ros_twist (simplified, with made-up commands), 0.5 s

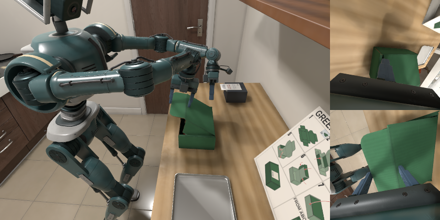R 444 55 953, -21 -1 -98, 98 2 -21, 74. L 588 182 905, 0 -49 -87, 3 -87 49, 0. Base. Camera 522 -664 1417, -17 80 -57, 98 16 -6

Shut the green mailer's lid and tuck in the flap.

right_twist: {linear: {x: 0.000, y: 0.000, z: 0.000}, angular: {x: 0.00, y: 0.00, z: 0.00}}
right_gripper: {position: 0.072}
left_twist: {linear: {x: -0.003, y: -0.143, z: -0.114}, angular: {x: -0.61, y: -0.01, z: 0.00}}
left_gripper: {position: 0.000}
cmd_vel: {linear: {x: 0.000, y: 0.000}, angular: {z: 0.000}}
